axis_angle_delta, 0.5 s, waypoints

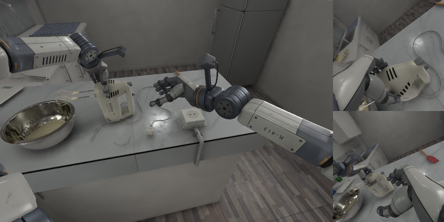R 460 251 234, -33 85 -41, 93 37 3, 71, tips 15 4 124, 21 89 125, 4 90 126, -13 89 122, -28 92 108. L 496 503 163, 2 0 -100, -73 -68 -1, 70, tips 15 -4 126, 21 -89 126, 5 -89 125, -13 -87 122, -28 -87 109. Camera 116 39 508, 68 35 -65, 46 -89 0

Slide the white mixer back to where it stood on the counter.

right position: 0.0 0.0 0.0; gripper: 7.1; thumb: 0.0 0.0 0.0; index: 0.0 0.0 0.0; middle: 0.0 0.1 0.0; ring: 0.0 0.0 0.0; little: 0.0 0.0 0.0
left position: -0.1 0.0 -0.4; rotation: 0.78 0.61 0.15 0.1; gripper: 8.5; thumb: 0.0 0.9 -0.1; index: 0.0 -1.2 -0.1; middle: 0.0 -1.2 0.0; ring: 0.0 -1.4 0.0; little: 0.0 -1.1 -0.4
